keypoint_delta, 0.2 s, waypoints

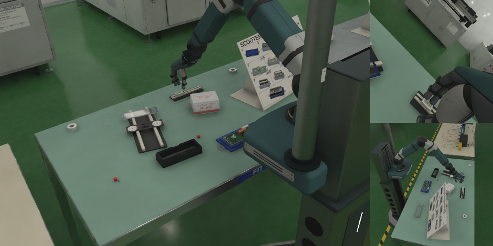R -72 771 1451, 0 100 0, -60 0 80, 28, tips 15 26 124, 23 68 126, 6 68 126. Base. Camera 871, -4 56 83, 100 7 0

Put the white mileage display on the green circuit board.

R499508548501500498498498508t500500500i500500500m500500500 B500500500
